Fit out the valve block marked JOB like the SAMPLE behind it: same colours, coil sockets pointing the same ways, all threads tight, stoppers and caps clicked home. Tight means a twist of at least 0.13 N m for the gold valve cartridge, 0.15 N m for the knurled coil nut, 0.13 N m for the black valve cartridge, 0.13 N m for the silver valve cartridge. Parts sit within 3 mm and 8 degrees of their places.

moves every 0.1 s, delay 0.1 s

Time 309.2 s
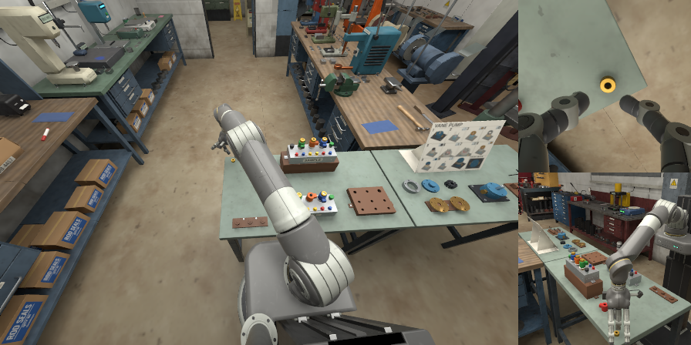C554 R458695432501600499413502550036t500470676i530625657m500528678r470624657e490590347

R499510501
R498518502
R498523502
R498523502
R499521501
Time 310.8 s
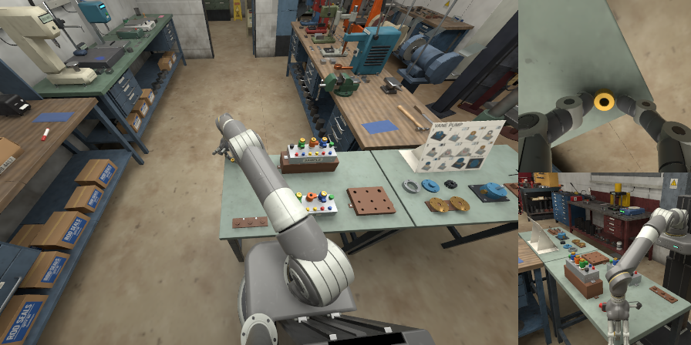C554 R457709433501600500413501549025t500475676i530625657m500524678r470624657e489600349

Rt500499500m500499500
Rt500503499i500498502m500494498r500499501
R501502499500499499500t500506497i500493506m500489496r500494505
R501501499t500510497i500493506m500485495r500493506
R501496499t500509497i500492506r500492506
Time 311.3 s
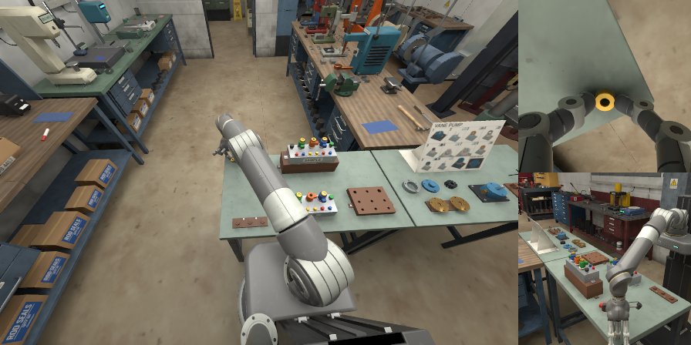C554 R457709433501600500412501548021t500477675i530621660m500521678r470621660e489600349

R502489499i500492506r500492506
R506477495500499500500t500509497i500492506r500492506
R513468489i500492505r500492505
R524467482500498500500i500492505r500492505
R534471476499496500500i500492505r500492505
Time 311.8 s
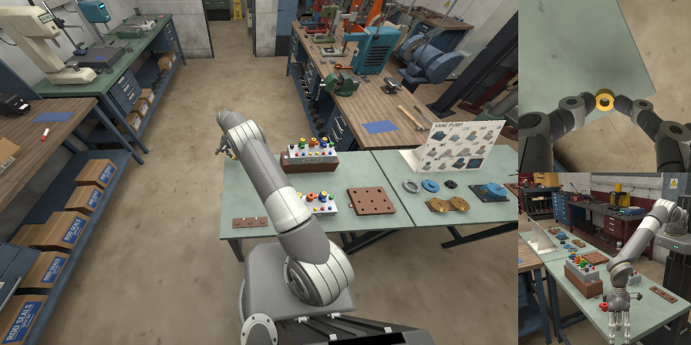C554 R461698430501600500412501547020t500478675i530609669m500521677r470609669e490589347

R540477471499496500500i500492505r500492505
R544482469500496500500i500492504r500492504
R546486467499495500500e519459481
R547489466499495499500e520464482
R547491466499496499500i500496501r500496501e523467483
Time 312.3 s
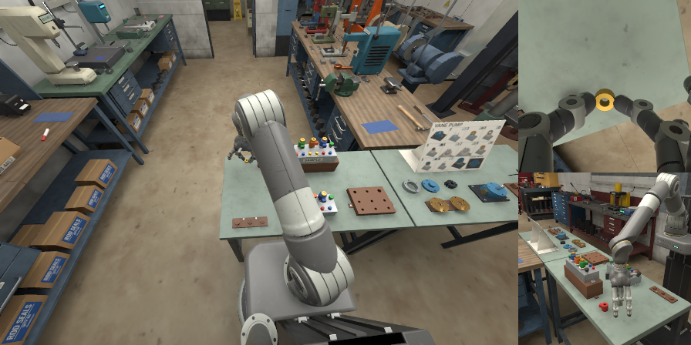C554 R484688413500600501408500539020t500478675i530598675m500521677r470598675e500561337

R547490466499496499500e524471483
R547490467499495499500e524473482
R546491467499495499500e524475482
R546491467499495499500e524477481
R547491466499495500500e524479480
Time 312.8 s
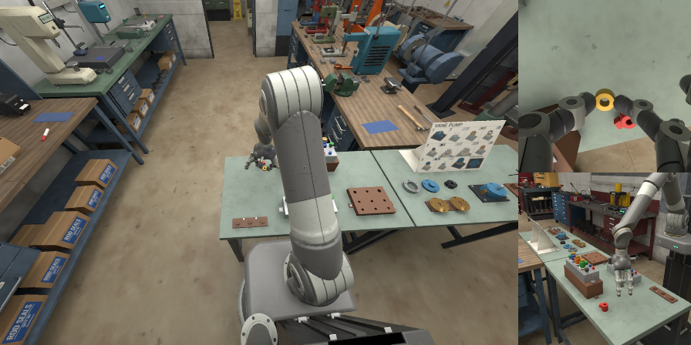C554 R510683394501600501405501531020t500478675i530594676m500521677r470594676e514544326

R547491466499496500500
R547491467499496499500
R546491467499495499500
R546491467499495499500
R546491466499496500500
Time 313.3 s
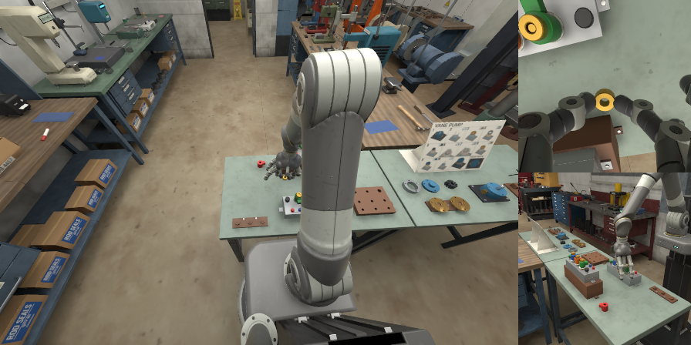C554 R536678375501600500402501521020t500478675i530594676m500521677r470594676e528532314

R546492466499496500500
R544494468499496499500
R539497472500496499500
R531501478500497499500
R523505483499498500500
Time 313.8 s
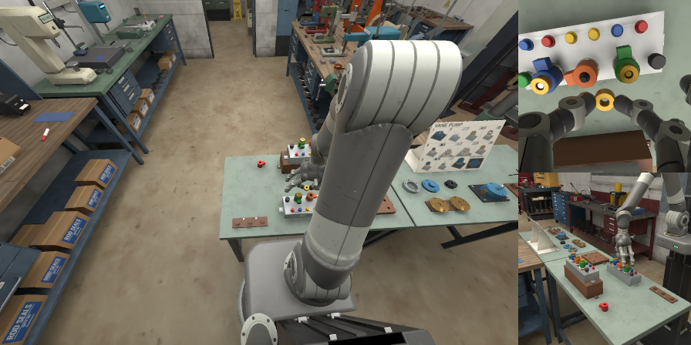C554 R559675358501600501401501513020t500478675i530594676m500521677r470594676e539526302

R513507491
R505507497
R501504500
R500501500500500499500
hold
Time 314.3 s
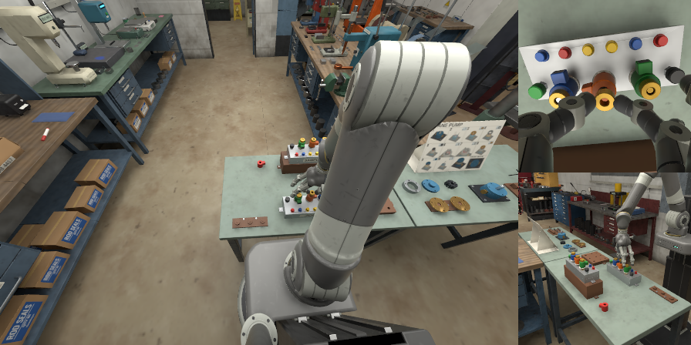C554 R564678354501600500401501512020t500478675i530594676m500521677r470594676e542527303

hold
hold
R500502501
R501504501
R501504501
R501504500
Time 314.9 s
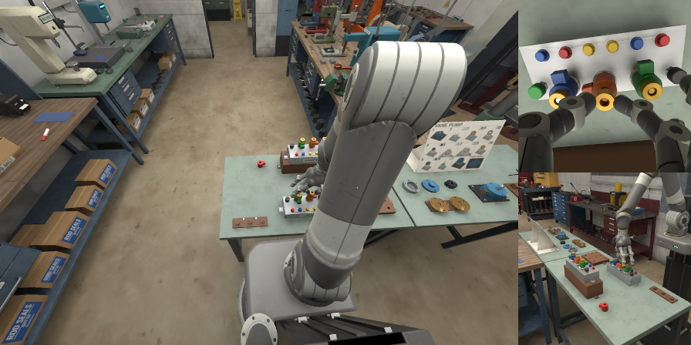C554 R564678355501600500401501512020t500478675i530594676m500521677r470594676e542527304

R500505499
R500505500
hold
hold
hold
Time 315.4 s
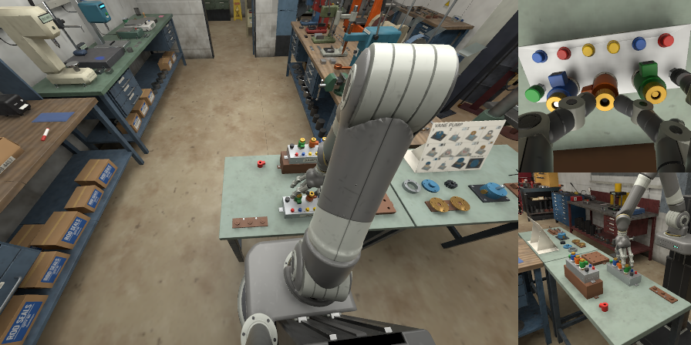C554 R564681355501600500401501512020t500478675i530594676m500521678r470594676e542528306

R500500500500500501500t500508497m500489496
Rt500503499m500495499
R500500500500500501500t500499500m500501500
R499501500t500498500m500502500
R500502500t500497500m500503500
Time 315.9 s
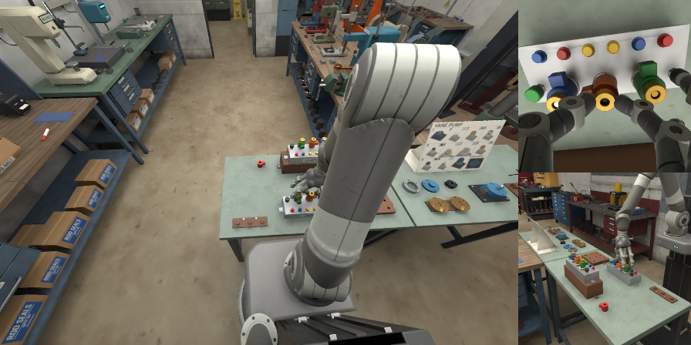C554 R564681355500600500401500512022t500477676i530594676m500522678r470594676e543528306

Rt500497500m500503500
Rt500497500i500504498r500504498
Ri500513494r500513494
Ri500520489r500520489
Rt500499500i500516490r500516490
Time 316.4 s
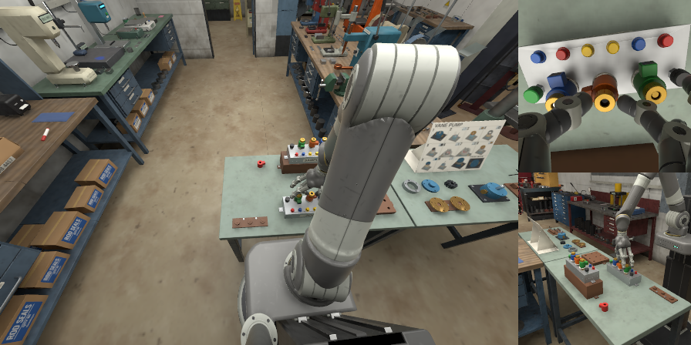C554 R564681355500600500401500512029t500473676i530599674m500525678r470599674e543528306

Rt500504500i500519486m500496500r500519487
Ri500513490m500495500
R500500500500501500500t500505500m500495500
R500500500500504500500t500505500m500495500
R500500500500508500500t500502500m500496499
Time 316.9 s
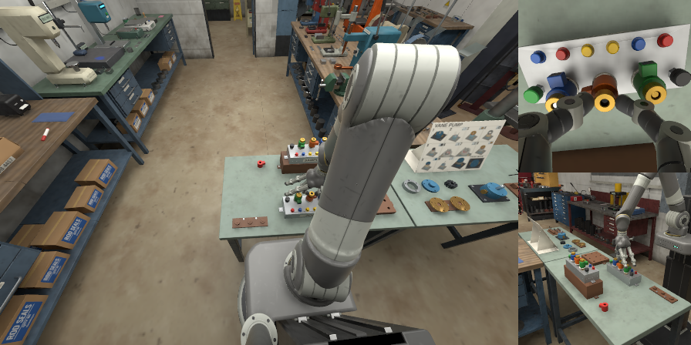C554 R564681355500600500401500513023t500476676i530624658m500522678r470624658e543528306

R499500500500517500500t500506498i500496504m500489496r500498501
R500501500500528500500t500510496i500493506m500483493r500494505
R500501500500538500500t500511495i500493506m500482492r500491507
R500500500500546500500t500512496i500492506m500481493r500493505e486501504
R500500500500549500500t500512496i500492506r500495503
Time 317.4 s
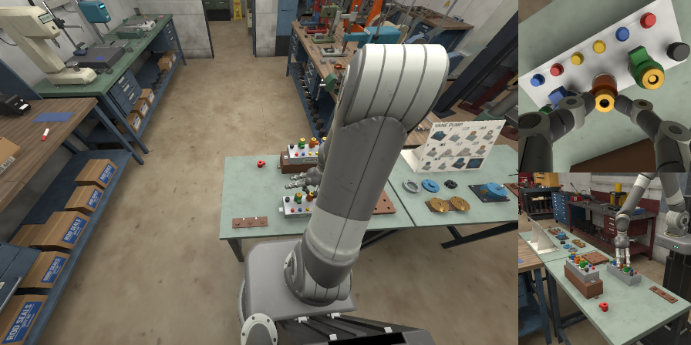C554 R564681355500600500415500553020t500477676i530618662m500520678r470615665e540529307

R500500500500549500500i500492506r500499501
R500500500500549500500i500492505r500501499
R500500500500549500500i500492505
R499500500500549500500i500492505e483503505
R499500500500549500500i500492504
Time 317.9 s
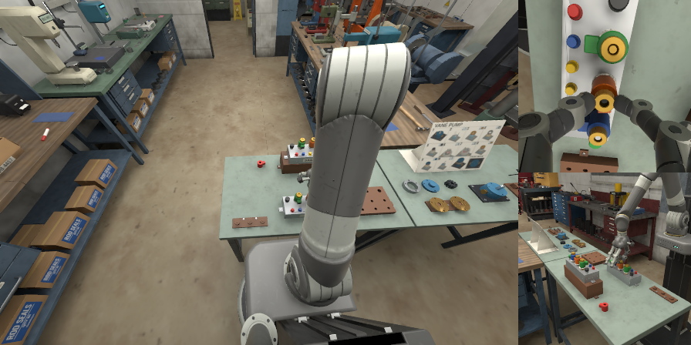C554 R564681355500600500494500600020t500477676i530607670m500520678r470604673e533530310

R500500500500549500500
R500500500500549500500
R500500500500549500500i500496502
R499500500500547500500e478507507
R499500500500539500500
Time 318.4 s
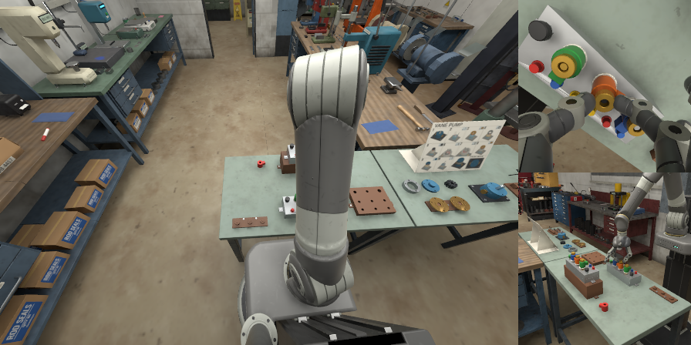C554 R564681355500600500578500562020t500477676i530598675m500520678r470603674e523532313

R499500500500529500500
R500500500500516500500
hold
hold
Rt500509497m500486495r500504497
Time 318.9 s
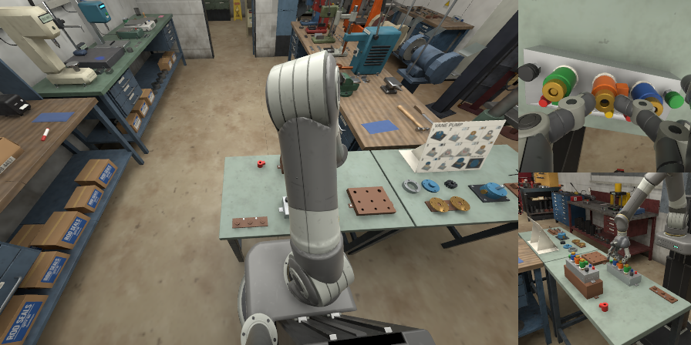C554 R564681354500600500598500521020t500477675i530595676m500520678r470603674e517535315

R500500500500498500500t500503499m500495499r500502499
R500500500500495500500t500499500m500501500r500501500
R500500500500490500500t500498500m500502500
R500500500500480500500t500497500m500503500
R500500500500468500500t500496500m500503500r500499500
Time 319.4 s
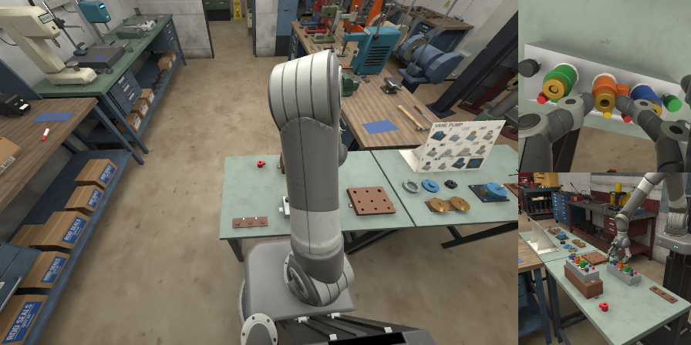C554 R564681355500600500596500529024t500476676i530595676m500523678r470602674e518534315

R500500500500457500500t500497500i500505497r500504498
R500500500500450500500i500514492r500511493
R501500500500448500500i500517490r500515490
R501499500500448500500i500516490m500501500r500514489
R500499500500448500500i500514491r500511491e515496495
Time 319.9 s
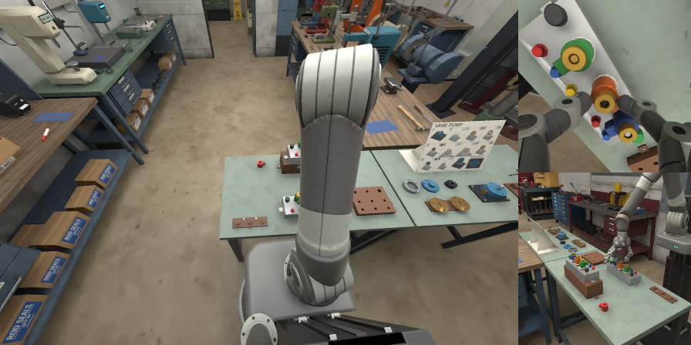C554 R564682355500600500543500590030t500472676i530607670m500525678r470612668e528531311

R500500500500447500500i500511492r500508493
R500500500500447500500i500508494r500509492
R500500500500448500500i500504496r500505496
R500500500500448500500i500502498r500505496
R500500500500449500500i500502498
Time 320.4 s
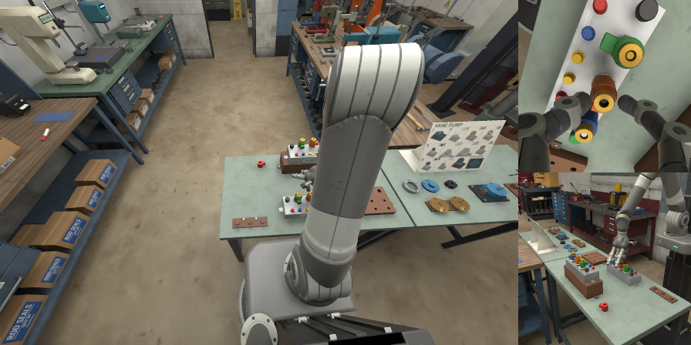C554 R564682355500600500445500584031t500472676i530623659m500526678r470622660e537529308

R500500500500458500500i500505496
R500500500500471500500
R500500500500485500500i500502498
Rr500502498
hold
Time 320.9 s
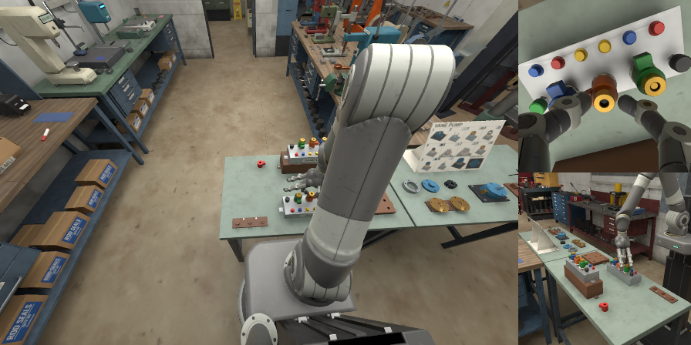C554 R564682355500600500405500530031t500472676i530625657m500526678r470623658e543529307

hold
Rt500505500m500494500r500502498
R500500500500501500500
R500500499500504500500t500505500m500494500
R500500499500508500500t500499500m500494500
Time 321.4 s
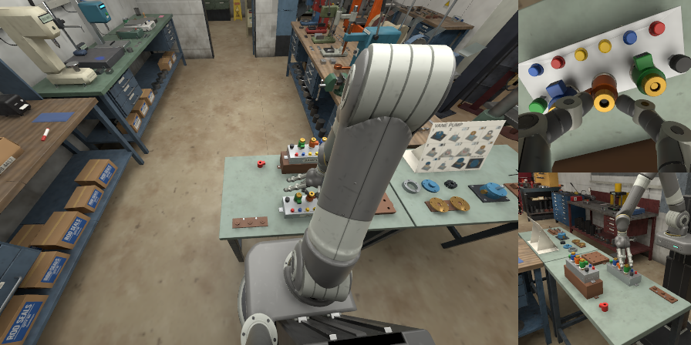C554 R564682355500600500405500531024t500475676i530624657m500522679r470622659e543529307

R500500500500517500500t500504498i500499501m500493497r500502498e492501502
R500500500499528500500t500508497i500494505m500486494r500498501
R500500500499541500500t500513496i500493506m500481492r500494505
R501500500500550500500i500492506r500493506
R500499500500553500500i500492506r500494504
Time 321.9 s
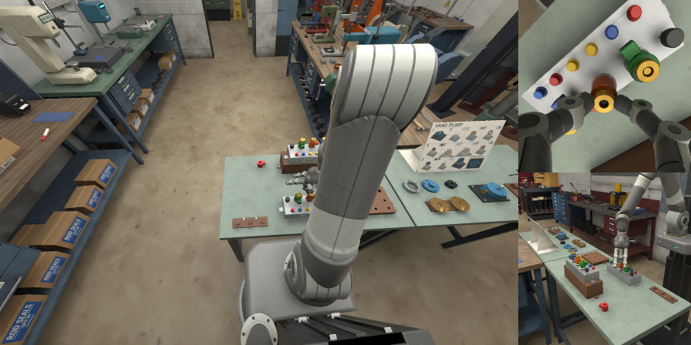C554 R564682354500600500428500569021t500476675i530620661m500520678r470617664e538529308

R500499500500555500500i500492506r500495503
R500500500500554500500i500492505r500495503
R500500499500554500500i500492505r500492505e480504505
R500499499500554500500i500492505r500492505
R500499500500554500500i500492505r500493504
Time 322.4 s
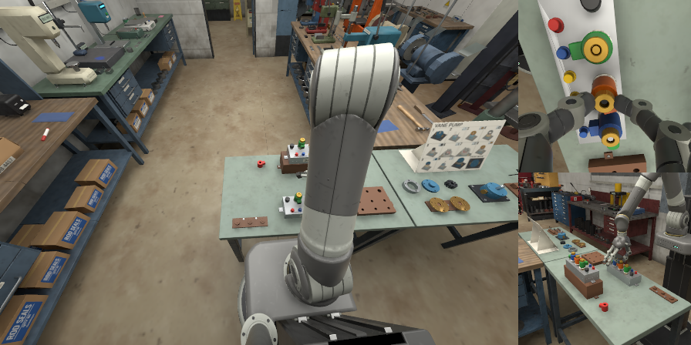C554 R564681355500600500524500597020t500477676i530608670m500520678r470608670e530531311

R500500500500554500500i500492504
R500500500500552500500
R500500500500542500500i500496502r500497501
R500499500500530500500i500496501
R500499500500516500500i500497501r500497501
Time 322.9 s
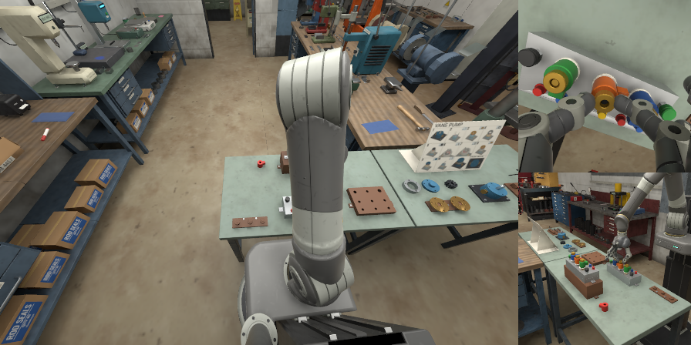C554 R564681355500600500594500535020t500477676i530598675m500520678r470600674e520534314

Rr500496501
hold
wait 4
R499499500
hold
hold
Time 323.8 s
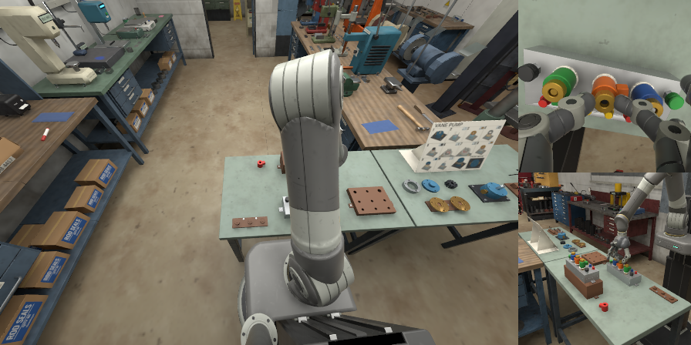C554 R564681355500600500598500522020t500477676i530595676m500520678r470594676e518534315

Rt500508497m500486495
R500499500500499500500t500503499m500495498
R500499500500495500500t500499500m500501500
R500499500500490500500t500498500m500502500
R500499500500480500500t500497500m500503500
R500500499500468500500t500496500m500503500e510496497
R500500499500457500500t500497500i500502499m500503500r500502499
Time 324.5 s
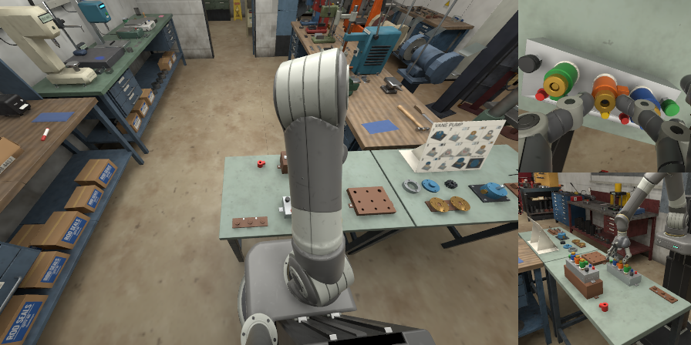C554 R564681355500600500592500538025t500475676i530595676m500523678r470594676e520533314

R500500500500450500500i500515492r500514493
R501500500500448500500i500520489r500517491
R500500500500448500500i500520488r500520488
R500500500500448500500i500515489r500517488
R500499500500447500500i500510492
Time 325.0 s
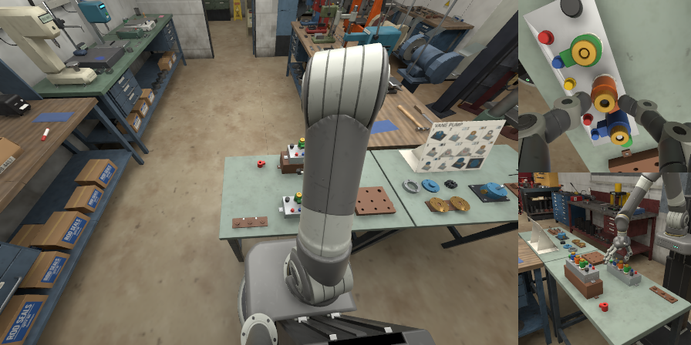C554 R564681355500600500524500597031t500472676i530614666m500526679r470611667e530530311

R501499500500447500500r500507494
R500500500500448500500i500504497
R500500500500448500500r500502498
R500500500500449500500
R500500500500458500500
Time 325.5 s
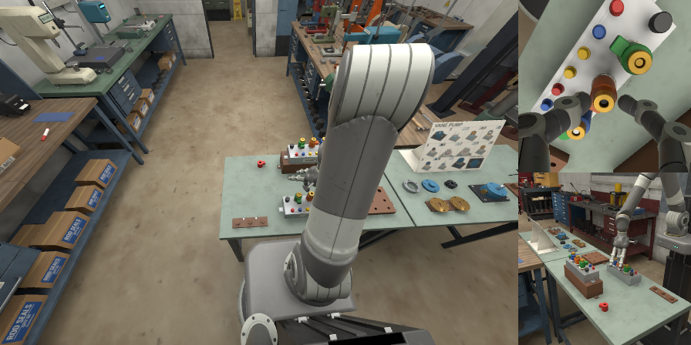C554 R564681354500600500429500571031t500472676i530625657m500526679r470624657e539529308

R500500500500471500500r500501500e503499499
R500500500500485500500
hold
R500500500500500500500
hold
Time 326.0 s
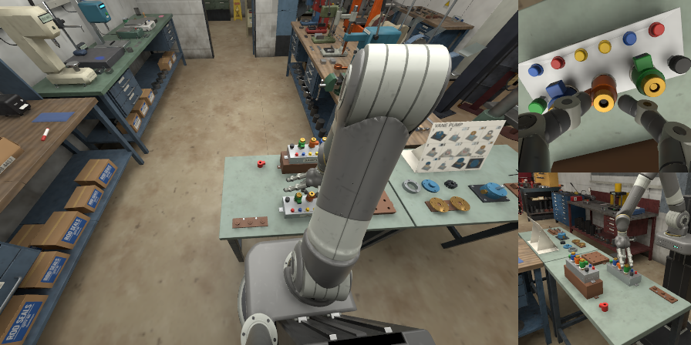C554 R564681354500600500405500530031t500472676i530625657m500526679r470625657e542529307

Rt500504500m500495499
Rt500505500m500494499
R501500500500502500500t500505500m500494500
R501500500500504500500t500499500m500495500
R500500500500507500500t500502499m500497499
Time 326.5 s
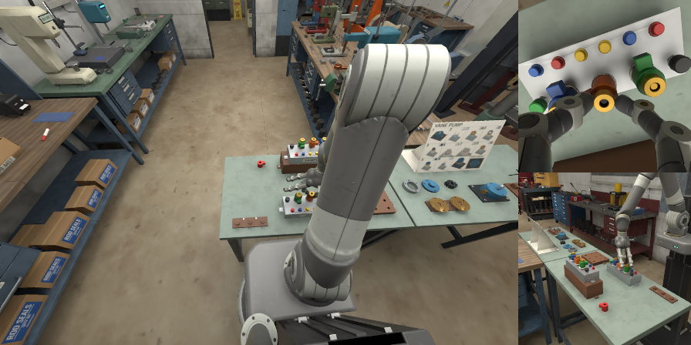C554 R564681355500600500405500532024t500475676i530625657m500522678r470625657e541529307

R500500500500517500500t500507498i500497502m500490496r500497503
R500500500500529500500t500512496i500493506m500484493r500493506
R500500500500541500500t500512496i500493506m500483493r500492506
R500500500500550500500t500512496i500492506m500482493r500492506
R500500500500553500500i500492506r500492506
